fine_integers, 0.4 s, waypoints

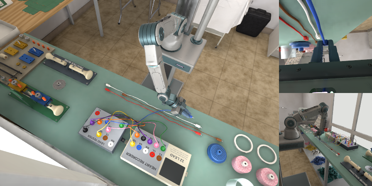R 441 320 47, -8 83 -56, -100 -9 0, 12. Base. Camera 951 207 958, -46 -21 -86, -49 87 5
44099,32023,4707,-17124,15687,9197,1187,0,0,0

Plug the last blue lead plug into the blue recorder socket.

51185,28563,13325,-21481,16744,6417,0,-2,1,-2
